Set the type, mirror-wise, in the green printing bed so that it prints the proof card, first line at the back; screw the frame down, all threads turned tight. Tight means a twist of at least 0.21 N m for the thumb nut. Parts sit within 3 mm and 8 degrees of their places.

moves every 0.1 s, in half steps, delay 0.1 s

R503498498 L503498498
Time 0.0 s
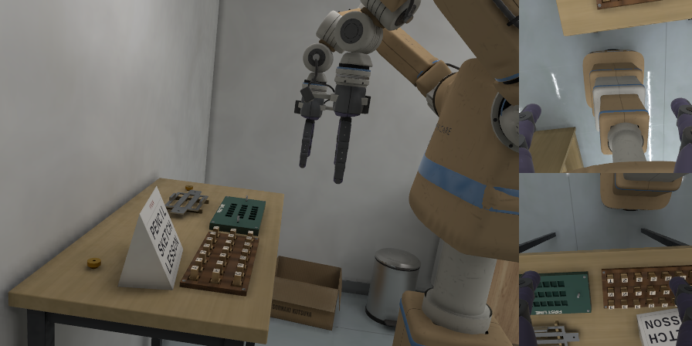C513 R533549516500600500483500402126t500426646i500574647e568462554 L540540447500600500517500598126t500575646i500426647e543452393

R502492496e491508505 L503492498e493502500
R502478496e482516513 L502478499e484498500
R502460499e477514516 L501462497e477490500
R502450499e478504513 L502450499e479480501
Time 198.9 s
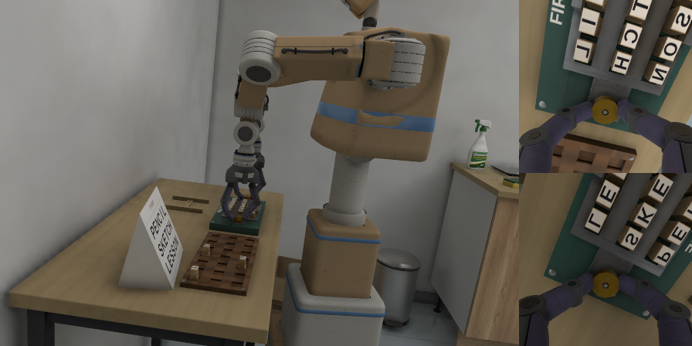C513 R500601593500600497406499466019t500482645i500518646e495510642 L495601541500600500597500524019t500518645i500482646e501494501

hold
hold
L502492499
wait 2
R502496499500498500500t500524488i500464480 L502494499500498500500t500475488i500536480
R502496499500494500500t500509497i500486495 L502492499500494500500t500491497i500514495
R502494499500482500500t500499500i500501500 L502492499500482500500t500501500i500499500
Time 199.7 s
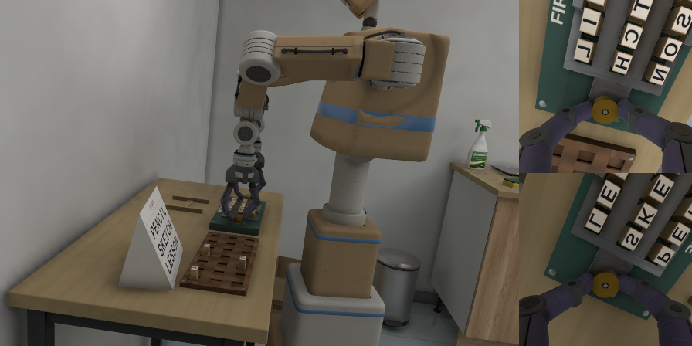C513 R500601593501600497406500465020t500481645i500518646e495510642 L495600541500600500597500526020t500518645i500482646e501494501

R502494499500466500500t500497500i500503500 L503494501500466500500t500503500i500497500
R502496499500432500500t500496500i500504500 L502494499500430500500t500504500i500496500
R503496498500404500500i500503500 L503496498500400500500
R503496498500386500500e492478486 L505498497500382500500t500502500
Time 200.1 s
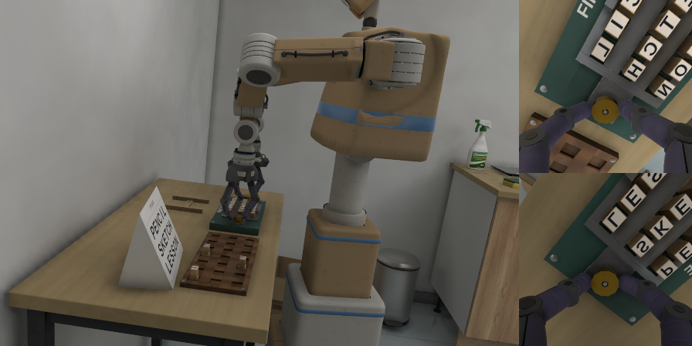C513 R500600593502600497431499428028t500477645i500521646e494508642 L495600541500600500575500566028t500523645i500478646e501497498

R501496497500384500500t500499500i500503500 L503498498500380500500t500501500i500498500
R501496497500382500500t500498500i500503500 L502498496498378501500
R502496499500382500500 L503498498498378501500t500501500i500498500
R504496500500382500500t500498501e492478484 L503496498500380500500t500502500
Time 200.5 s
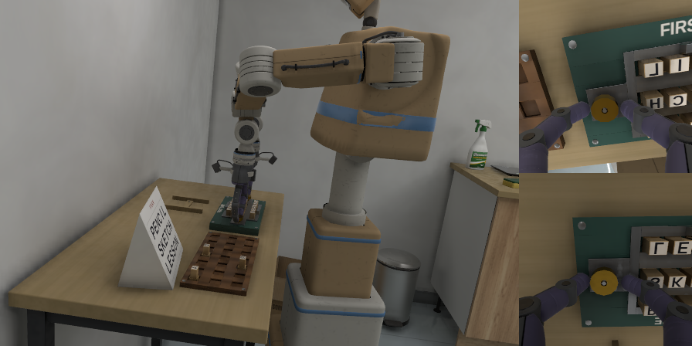C513 R500600593503600499506499400033t500475645i500524646e492504639 L495600541500600500500500600031t500524645i500476646e501503496

R502496499500380500500 L502496499500378500500
R502496496500382500500 L502498499498378501500i500499500e503514498
R502498499500382500500 L502498499498376501500e502508503
R503498498500382500500 L503498501500376500500e500498500
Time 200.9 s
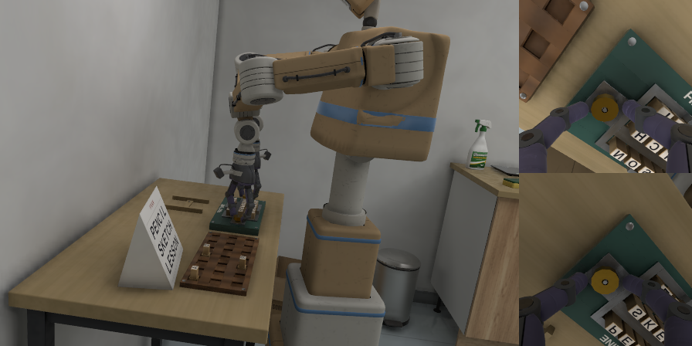C513 R500600593503600502579499439034t500474646i500525646e491500635 L495600541500600500423500564033t500525645i500475646e502507494

R502496499500384500500 L503498498500380500500e499498503
R503496498500382500500 L503496498500380500500e500500500
R502496499500382500500 L503496498500380500500e500500500
R503498501500380500500 L502498499500376500500e500500500
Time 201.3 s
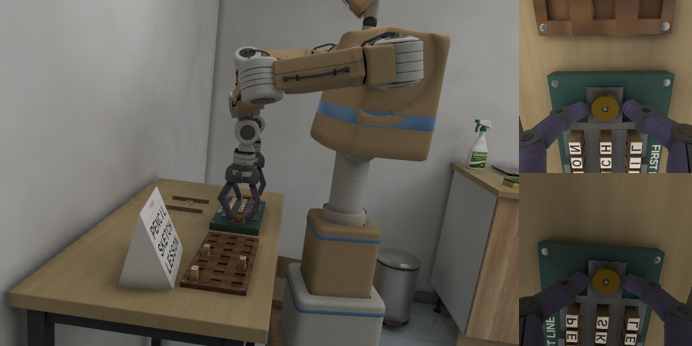C513 R500600593500600503598499518034t500474646i500525646e490496630 L495600541500600500401500483034t500525645i500475646e502506494

R503498501500384500500e500492496 L502498499500380500500e499502503
R504498500500382500500 L503498501500378500500e500500500
R502496499500384500500e500502504 L503496501500380500500e500500500
R502496499500382500500 L502496499500376500500e500500500
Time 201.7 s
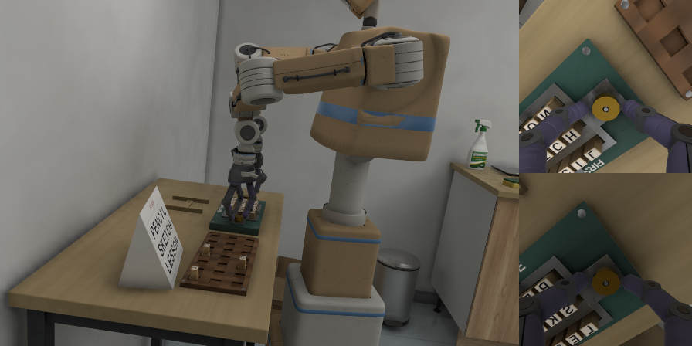C513 R499600593498600503554499584034t500474646i500525646e490494629 L495600541500600500447500415034t500525645i500475646e502506494

R503498501500380500500e502502511 L503498498499376498500e500500500
R502498499500382500500e502506515 L503498498500378500500e500504500
R503498498500380500500 L502498499500376500500e500500500
R503496501500384500500e502504515 L502498499500380500500e499496498
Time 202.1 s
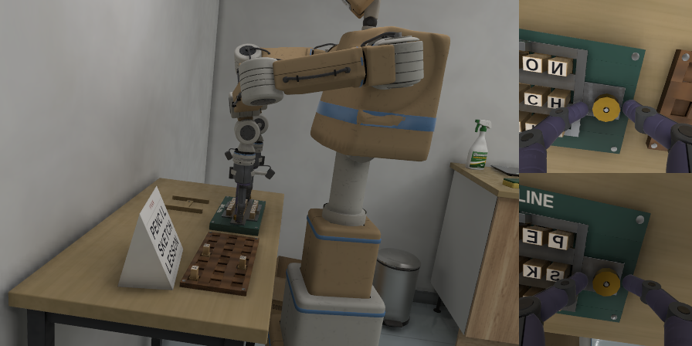C513 R500600593497600500474499597034t500474646i500525646e490495631 L495600541500600500531500405034t500525645i500475646e502507494

R502496499500380500500 L502496499500384500500e499498503
R503498501499384498500 L503498498500426500500
R502498499500388500500
R502498499500428500500
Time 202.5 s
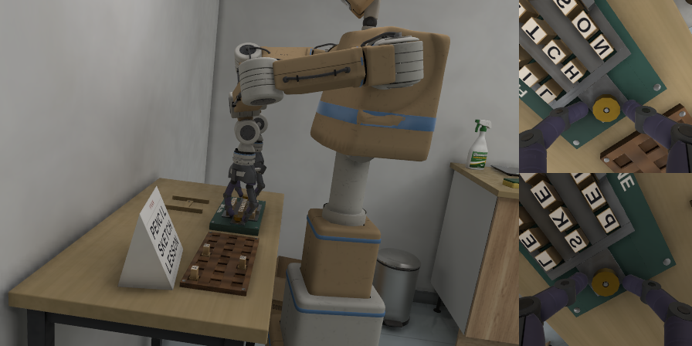C513 R499600593498600498411499546034t500474646i500525646e490493632 L495600541500600500576500435034t500525645i500475646e502507494

R503496498500472500500
R503496501500494500500 L503496501500500500500
hold
R502498499
